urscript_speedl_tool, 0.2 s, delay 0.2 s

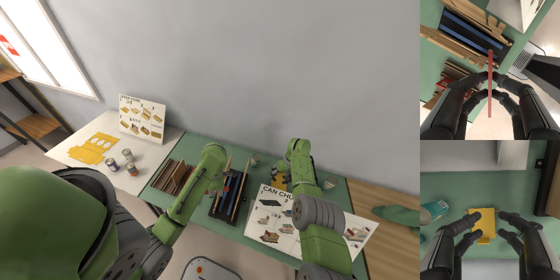R 378 744 417, 0 100 -1, -93 0 36, 29, tips 18 -22 147, 18 23 147, -18 22 147, -18 -22 146. L 20 630 297, 3 100 4, 11 4 -99, 0, tips 18 8 146, 18 -8 146, -18 -8 146, -18 8 146. Base. Camera 872, 0 73 69, 100 0 0

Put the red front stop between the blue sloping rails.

speedl(in_tool([0.000, 0.000, 0.000, 0.00, 0.00, 0.00]), a=5) # right
rq_move(196) # right
set_thumb([0.000, 0.000, 0.000]) # right
set_index([0.000, 0.000, 0.000]) # right
set_middle([0.000, 0.000, 0.000]) # right
set_ring([0.000, 0.000, 0.000]) # right
speedl(in_tool([0.081, 0.072, 0.145, -0.04, -0.06, 0.68]), a=5) # left
rq_move(255) # left
set_thumb([0.000, 0.000, 0.000]) # left
set_index([0.000, 0.000, 0.000]) # left
set_middle([0.000, 0.000, 0.000]) # left
set_ring([0.000, 0.000, 0.000]) # left
set_base([0.000, 0.000, 0.00])
